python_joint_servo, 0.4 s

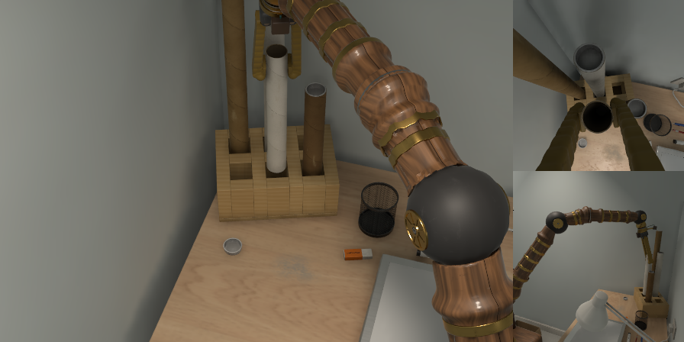R joints -40 32 60 -6 71 21, 852 656 409, 29 11 -95, 35 -94 0, 43. Camera -388 289 1521, 64 21 -74, 30 -95 -2
arm.servo_j([-0.699, 0.563, 1.042, -0.111, 1.239, 0.363])
arm.gripper.move(0.043)

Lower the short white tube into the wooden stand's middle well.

arm.servo_j([-0.700, 0.559, 1.119, -0.115, 1.167, 0.373])
arm.gripper.move(0.037)
